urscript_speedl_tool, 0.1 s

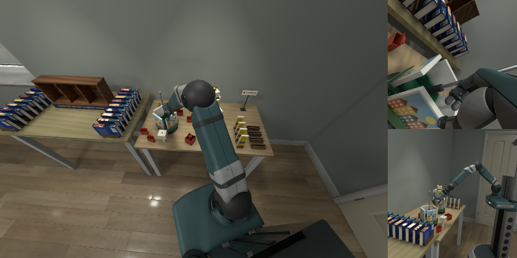R -167 653 696, 17 93 34, -76 -10 64, 23, tips 15 28 125, 22 65 125, 4 66 125. Base. Head -19 50. Camera 873, 0 77 64, 100 0 0

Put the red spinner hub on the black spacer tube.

speedl(in_tool([-0.012, -0.029, -0.013, 0.06, 0.15, 0.23]), a=5)
rq_move(195)
set_thumb([0.000, 0.000, 0.000])
set_index([0.000, 0.000, 0.000])
set_middle([0.000, 0.000, 0.000])
set_base([0.000, 0.000, 0.00])
set_head([0.00, 0.00])
